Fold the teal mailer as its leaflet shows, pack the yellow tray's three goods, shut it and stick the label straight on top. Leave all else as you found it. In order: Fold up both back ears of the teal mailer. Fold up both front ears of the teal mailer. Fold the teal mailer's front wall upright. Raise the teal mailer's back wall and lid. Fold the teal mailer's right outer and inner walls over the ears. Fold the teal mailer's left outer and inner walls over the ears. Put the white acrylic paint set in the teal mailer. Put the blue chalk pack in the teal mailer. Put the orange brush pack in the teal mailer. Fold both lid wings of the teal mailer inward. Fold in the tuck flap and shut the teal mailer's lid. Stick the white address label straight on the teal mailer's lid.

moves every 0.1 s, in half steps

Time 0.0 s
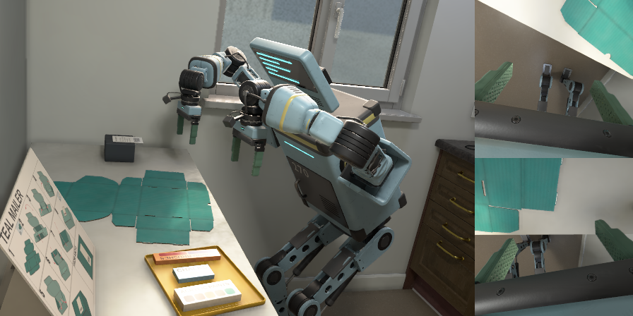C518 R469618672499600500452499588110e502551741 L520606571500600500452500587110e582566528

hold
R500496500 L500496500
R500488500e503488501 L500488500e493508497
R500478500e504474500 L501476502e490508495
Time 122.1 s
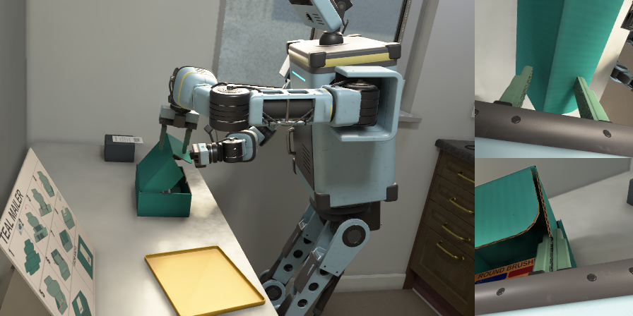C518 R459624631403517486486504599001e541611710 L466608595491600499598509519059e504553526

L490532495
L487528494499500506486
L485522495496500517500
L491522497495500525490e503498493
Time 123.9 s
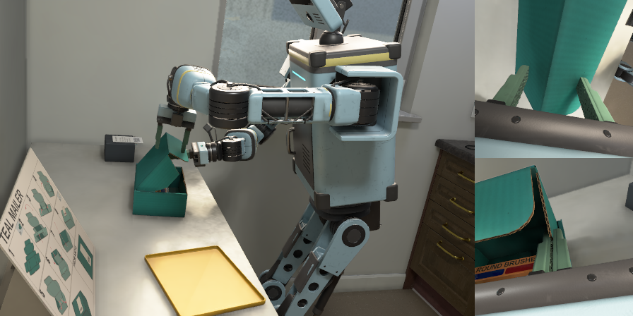C518 R458624632403518485485500599001e540610712 L464608596491600498598510516068e503552528

R497504507
hold
hold
hold
hold
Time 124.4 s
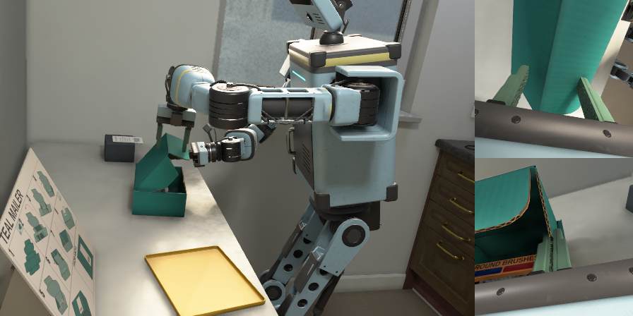C518 R458624633403517483483499598001e541609713 L464607596495600499599505516068e503552528

hold
R501498502
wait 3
L497516499499500503494
L493528500500498507484
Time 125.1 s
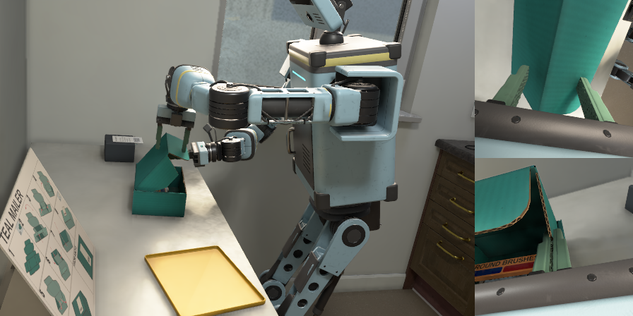C518 R458624634403517483483498599001e541609713 L464608596494600499598506516067e504553528

L487532499498498508500
L483526496498500508485
L483522496498500516500
R501496497498498501500 L489522498496500524490
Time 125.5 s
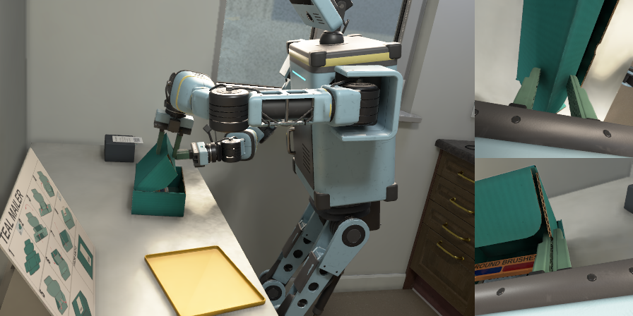C518 R458625634403517484483498599001e541609713 L461612595485599498597515517038e504555528

L491516497495500525490e502496492
L496514498496500519494
L494512499498500518500
L494512499496500517500
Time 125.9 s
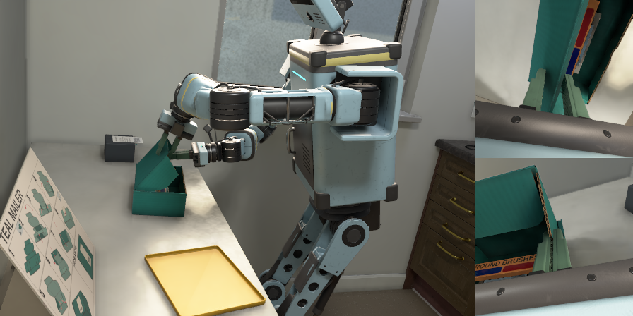C518 R458625634403517484483498599001e541609713 L459613595469595495594531516025e504553526

L496510498498500511500
hold
hold
hold
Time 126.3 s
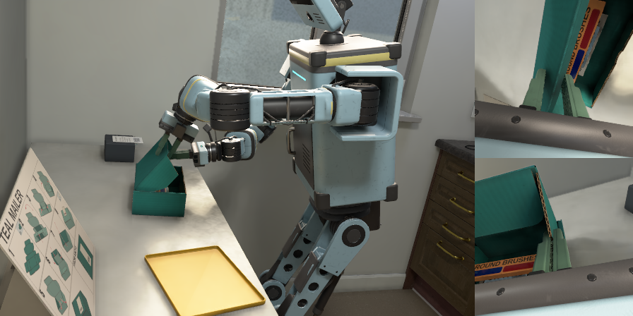C518 R458624634403517484483498599001e540609713 L458614595462592494591538515024e504554526

R500498500497498502529 L500504500500500496500
L499502498501500494500
hold
R506502501
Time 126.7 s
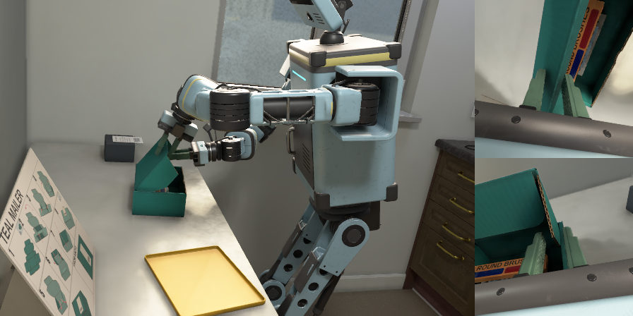C518 R458624634403516483482499598030e541609714 L458614595464593495592536516024e504554526

R525498503497504499500
R543494511494508499500e522506508
R539490546e525484543
R522486581500500500506e527456575 L503506501498500501500
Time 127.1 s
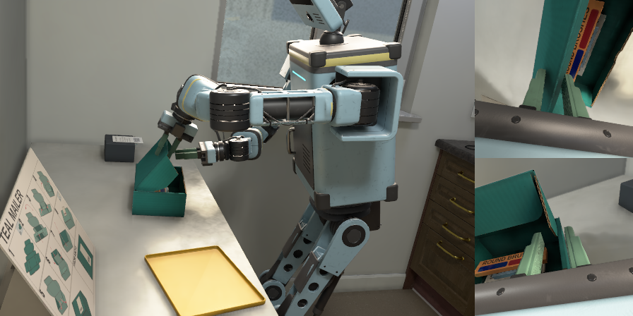C518 R465622638402516486486502599030e545608718 L458614595464593495592536516024e504554526

R500488578514496503500e512446571 L511516502495498515500
R482494557527492504500 L521526503494498528500
R474498545534490504500 L524534504495500532500
R474498545534490504500 L523538502494500535500
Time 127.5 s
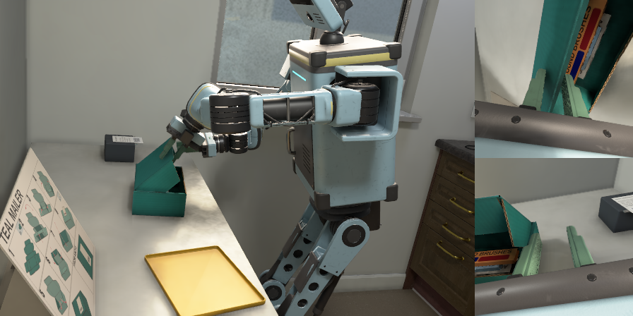C518 R463620652403517483481485597036e546597731 L462618595448585491584552515024e505556526

R476498544534490504500 L521538503494500535500
R476496544534490504500 L518540502494500535500
R476498544532490505500 L516540502494500535500
R476500544532490505500 L513538501495500529500e503530527
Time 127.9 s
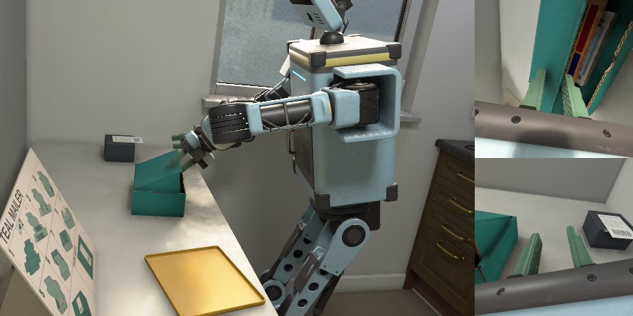C518 R457620662404518480474460588036e545588738 L466625596427568488567574512024e505564529

R477502546534490504500 L511526502499500503500
R477502546534490504500 L511512502504500476510
R476504544534490504500 L514506503506500465500
R476506544533490507500 L514504503507500462512
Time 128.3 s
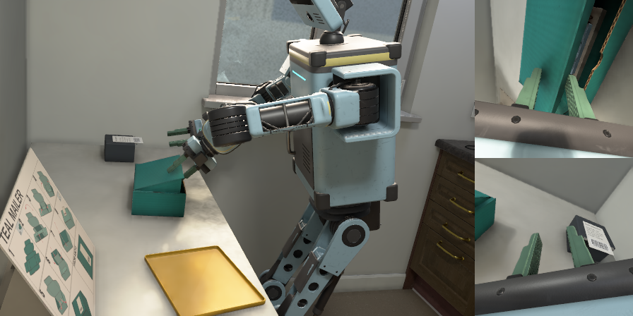C518 R453620671405520478470441575036e545579743 L468629596432572488571569512035e506565529

R477508546533490507500 L517504504507500460500
R477510546534490504500 L518502502508500461517
R476512544534492504500 L522504505507502462500
R476514544532490505500e495478508 L522504505507500462522
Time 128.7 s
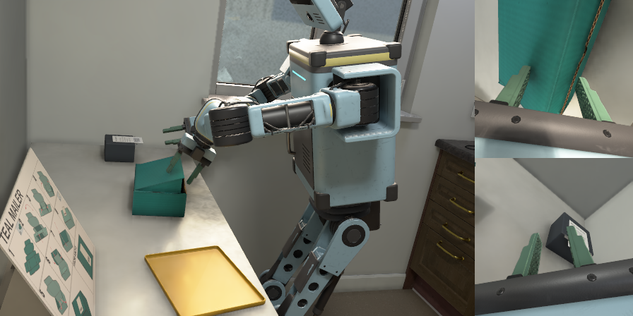C518 R448621681405522476468422555036e546574745 L472629597455589493588545515064e506563526

R477516546532490505500 L521508503507500462500
R476516544534490504500 L516512502507500462500e500502500
R478518543534490504500 L511518502506500461500e499506506
R477518546534490504500 L508520502505500463500e501512509
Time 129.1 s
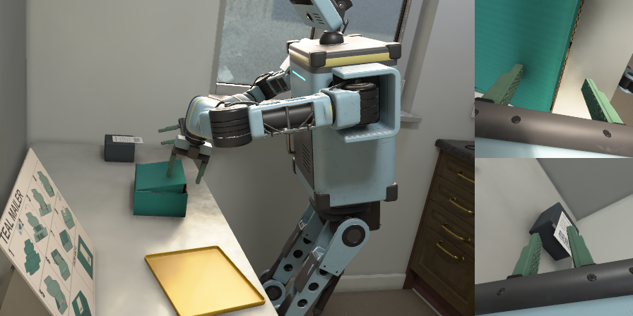C518 R442625692407525475468409527036e545571746 L476632598486599498598514517084e506564526

R477520546534490504500 L506524501504500473500e503516508
R476518544532490505500 L503522501504500483500
R476520544532490505500 L500516500
R478516543531492504500 L500498500
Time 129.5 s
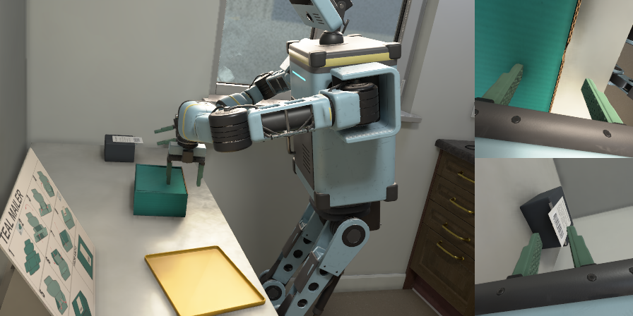C518 R437629701408528474470405504036e544571746 L477635598500600500599500517084e506567528

R487512528518496502500 L500462500
L500428500
R500500500500500500500 L500444500
R502500499 L502482499
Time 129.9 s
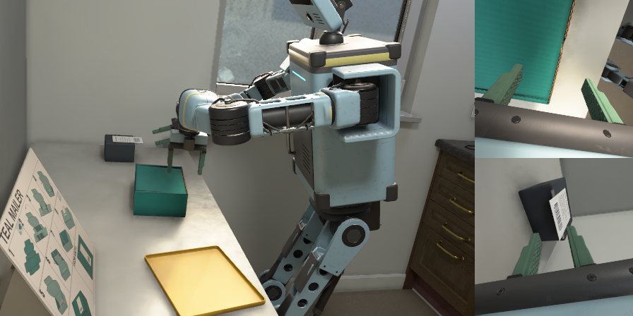C518 R435631706408529475472404492036e544571746 L477625598499600500599500517084e505562527

hold
hold
hold
hold
R499500498
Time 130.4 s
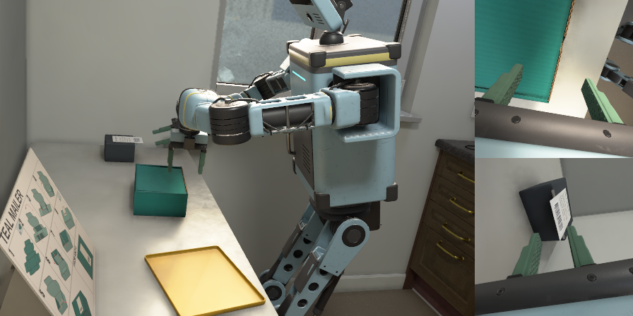C518 R435631706408530475471404492036e544571746 L477625598500600500599500517084e505562527

R499498498
hold
L500500500
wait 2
R461508492500500500496 L475498487500500500460
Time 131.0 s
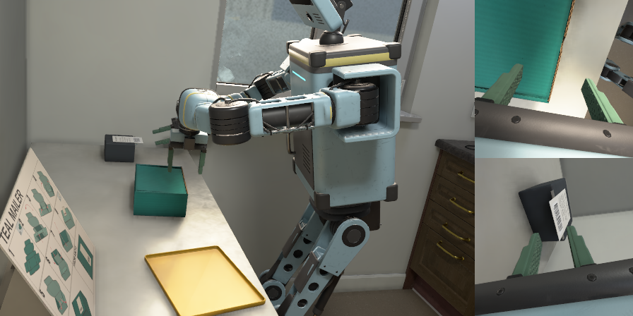C518 R435631706408530475471404492036e543571746 L477625598500600500599500517084e505562527

R427512483501498502489 L452494477499500503460
R430510481 L441494471499498503460
R454506487500500500475 L441494471501498502460
R480500494 L443492475e496486505
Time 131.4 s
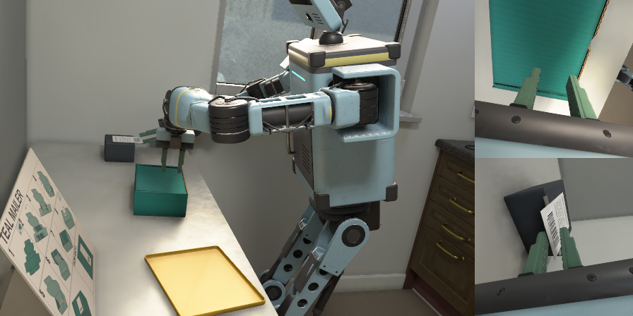C518 R422633702408529474472404492011e536579739 L465624592499600500598501518030e505560526

L445494474499498503500
L443494475
L446496475499500503500
R501502502 L467496486499500503500
